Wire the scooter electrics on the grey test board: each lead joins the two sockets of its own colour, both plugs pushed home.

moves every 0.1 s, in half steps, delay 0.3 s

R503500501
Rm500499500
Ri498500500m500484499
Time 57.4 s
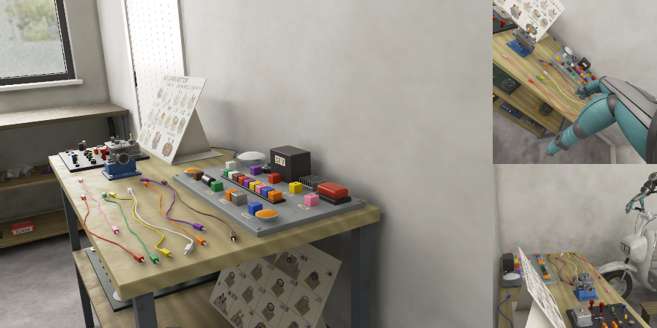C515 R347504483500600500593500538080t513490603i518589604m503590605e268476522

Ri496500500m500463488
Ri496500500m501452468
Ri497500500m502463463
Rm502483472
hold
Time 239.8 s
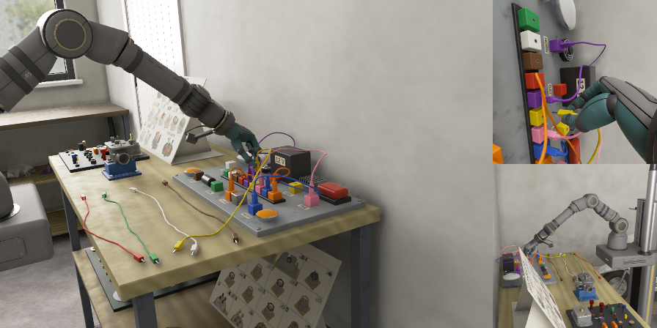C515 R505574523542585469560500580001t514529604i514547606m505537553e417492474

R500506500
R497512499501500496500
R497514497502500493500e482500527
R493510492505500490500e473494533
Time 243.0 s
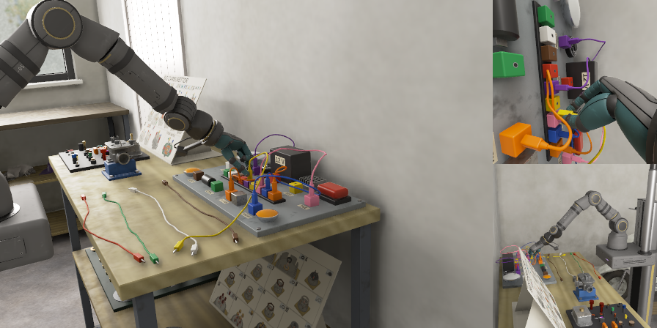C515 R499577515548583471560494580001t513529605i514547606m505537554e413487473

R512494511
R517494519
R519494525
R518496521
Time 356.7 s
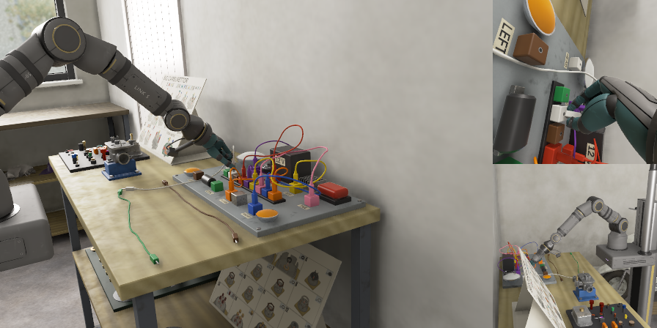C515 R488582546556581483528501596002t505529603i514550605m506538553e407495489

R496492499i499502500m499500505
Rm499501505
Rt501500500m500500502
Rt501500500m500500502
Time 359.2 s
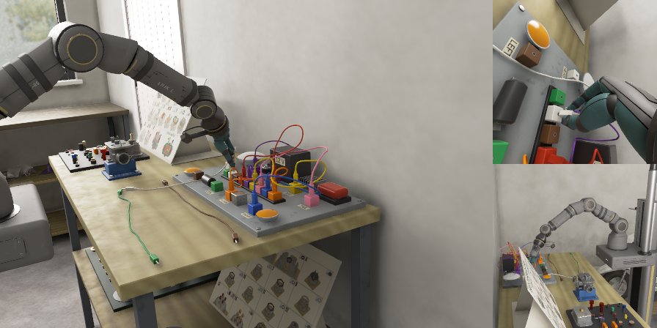C515 R489579546535594499502500600001t513528605i513549606m505536563e421498476

Rt503527487i506469485m500500497
Rt504530485i507468482
Ri507468482m500500497
Ri507468481m500500497
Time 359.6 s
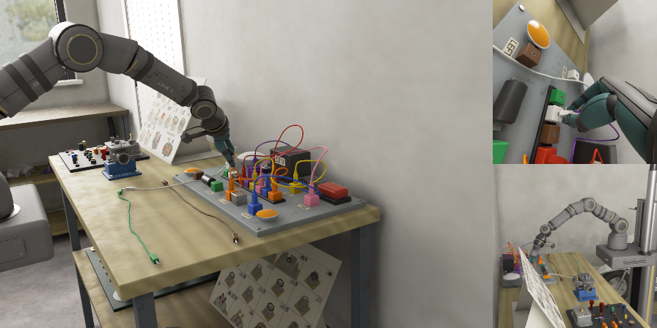C515 R489579546535594499502500600000t512530604i513547606m506536561e421498476

hold
R501502497t504530484m500500497
R502506495
R502510495
R502514493m500500498
R502518493498494501500
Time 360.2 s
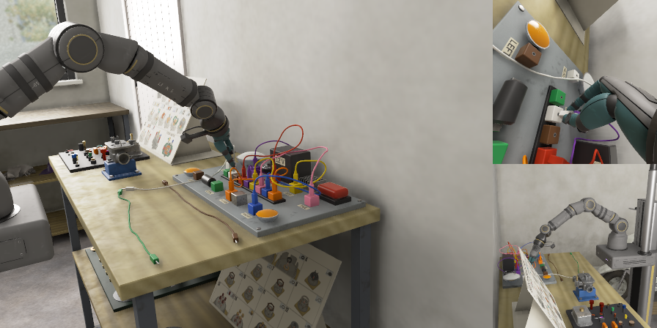C515 R489579546535594500502500600000t512531604i513547606m506536556e421498476

R504522492498486501500
R504524492m500501498
R506520492498504501500
R506524492499518503500
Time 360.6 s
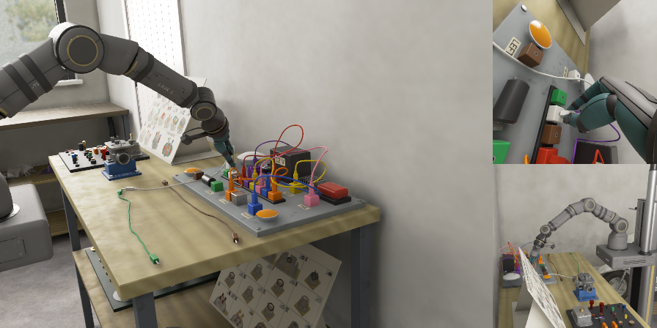C515 R489581546535594501498500600000t512531604i513547606m506536554e423500475

R506526494499526503500
R506526494
R507522491498498501500
R506520492498488501500
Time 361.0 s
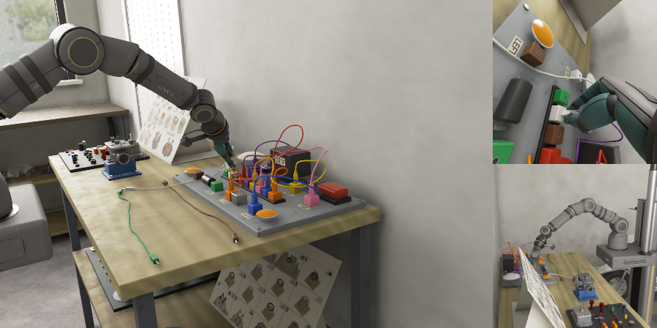C515 R488582546535594499505499600000t510532604i513547606m506538553e422499476

R505516496498490501500
R504510499
R504504501
R506502498
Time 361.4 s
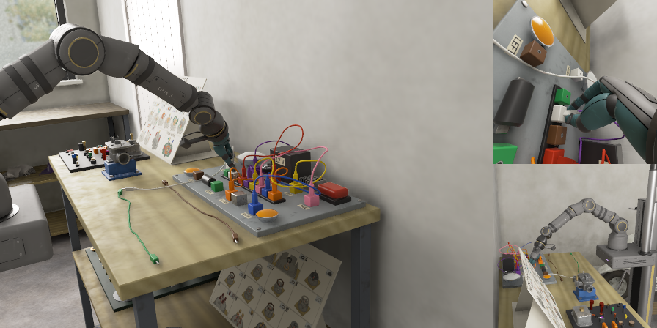C515 R488582546535594500503499600000t509532603i513547606m506538553e422500475

R506502498
hold
hold
Rt506526488i506470484m500500501
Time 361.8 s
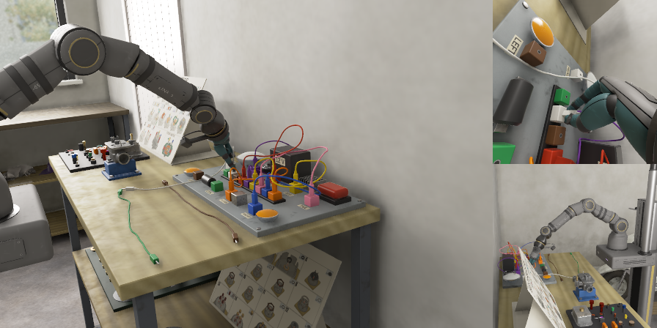C515 R489582546535594500502500600000t510531604i514547606m506538553e422500476

Rt504513495i502485493m500498503
Rt503497500i500503498m500499505
Rt503491501i500510499m500500508
Rt503491500i500511499
Rt501492501i499510500m499500505
Rt500497500i499503500m499500503
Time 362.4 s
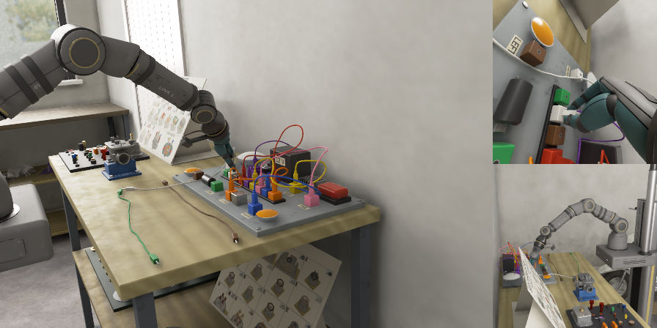C515 R489582546535594499502500600002t512528604i513550605m506536558e422500476

R500500500m499501504
Rt500501500
hold
R500498500i500499500m500501503
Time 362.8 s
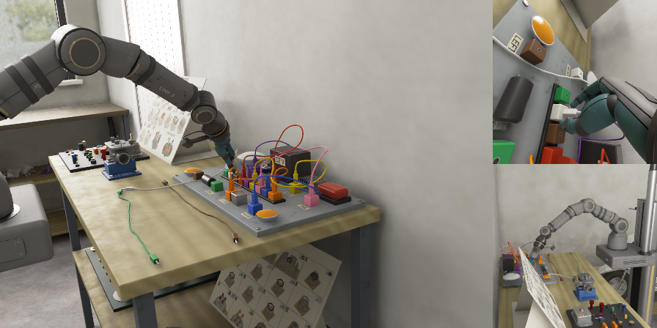C515 R489582546535594499503500600013t513521604i513558605m505536561e422500476

R498494501
R494484500499500503500
R489468500499500504500
R480454498503500514500
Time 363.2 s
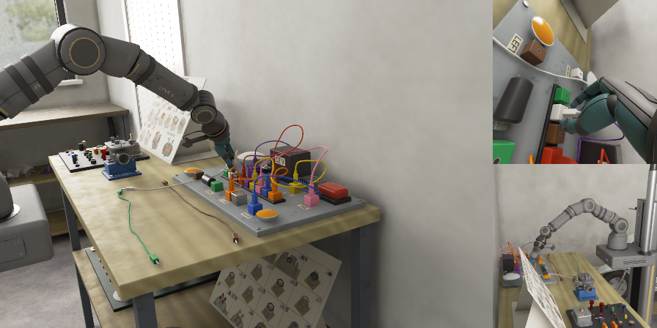C515 R489582546535594499503500600012t513522605i513558605m505536563e422499476

R470444498503502527500m500500499
R458444495505504539500m500500498
R450448496504506543500
R443458494507506544500
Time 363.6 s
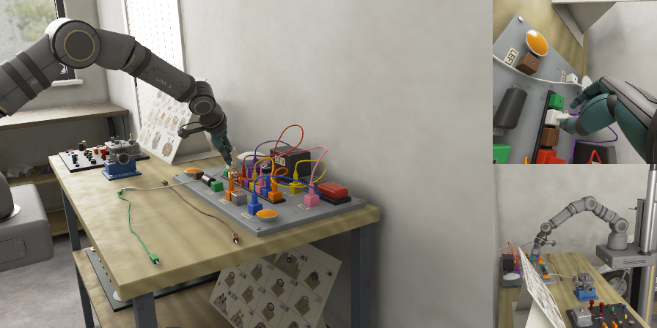C515 R485574546527596500503499600012t513522605i513557605m505537565e419495475

R437466495507506544500
R432476492507504544500
R430486493505504545500
R430494493505504545500
